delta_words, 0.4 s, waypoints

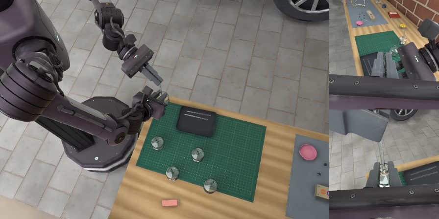R -83 829 443, 40 56 73, 88 0 -48, 15. L -86 734 446, 70 38 -61, -66 0 -75, 4. Camera 971, -8 91 42, 100 9 0

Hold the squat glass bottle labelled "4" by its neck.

R right 0 close 15 L down 10 close 4
